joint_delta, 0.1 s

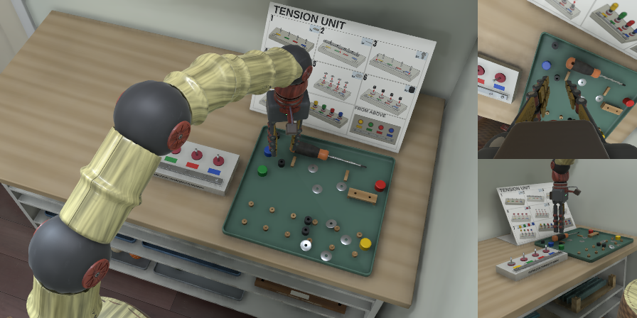R joints 1 26 24 73 1 57 -44, 700 -10 93, 0 1 -100, 67 -75 -1, 37. Torso joints 141. Camera 35 -401 1153, 44 35 -83, 60 -80 -3

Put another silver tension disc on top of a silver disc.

R530534487463490512480500
